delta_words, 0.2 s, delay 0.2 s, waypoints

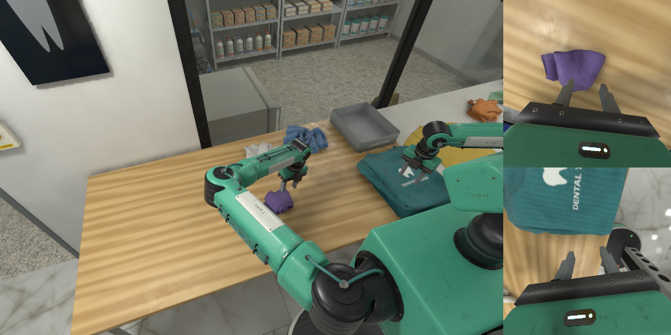R 591 790 654, 0 100 -1, 62 -1 -79, 49. L 137 898 693, -11 99 -7, 88 13 45, 50. Base. Camera 990, -2 74 67, 100 2 0

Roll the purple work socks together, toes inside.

R right 0 tipaway 0 close 1 L left 23 down 12 near 18 ccw 3 tipleft 1 close 3 B499500500
